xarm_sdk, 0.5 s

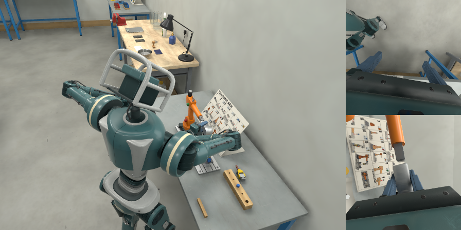R 515 -105 1031, 98 -21 -1, 1 1 100, 34. L 300 343 930, 0 0 -100, 71 70 0, 110. Base. Camera -506 -524 1956, 66 42 -62, 57 -82 5
right.set_servo_cartesian([514.6, -104.5, 1031.2, 90.7, 0.7, 78.1])
right.set_gripper_position(261)
left.set_servo_cartesian([300.4, 343.4, 929.5, 179.9, 0.3, 134.8])
left.set_gripper_position(850)
base.move(0.0, 0.0, 0.0)

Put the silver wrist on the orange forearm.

right.set_servo_cartesian([519.2, -105.2, 1034.5, 90.7, 0.7, 78.1])
right.set_gripper_position(1)
left.set_servo_cartesian([300.4, 343.5, 929.5, 179.9, 0.3, 134.8])
base.move(0.0, 0.1, 0.0)
